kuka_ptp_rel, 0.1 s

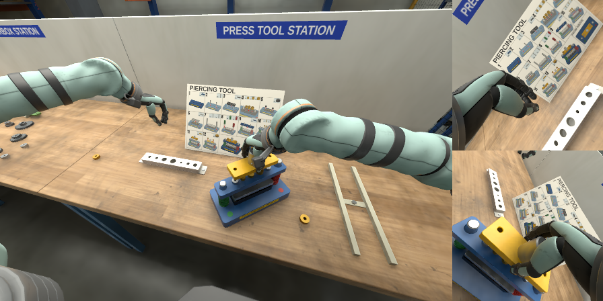R joints 89 40 -62 112 90 -89 79, 457 33 183, 0 0 -100, 77 64 0, 44, tips 13 10 105, 21 66 105, 6 67 106. L joints 95 93 -82 100 113 -61 31, 543 363 222, 0 0 -100, -97 26 0, 5, tips 13 -30 105, 20 -48 105, 5 -48 105. Torso joints 246. Base. Camera 144 23 517, 70 20 -68, 24 -97 -3

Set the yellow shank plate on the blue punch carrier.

R: PTP_REL {A1 -0.07, A2 -0.26, A3 -0.65, A4 0.03, A5 -0.53, A6 -0.37, A7 0.79}
R: GRIP(28.5)
L: GRIP(5.4)
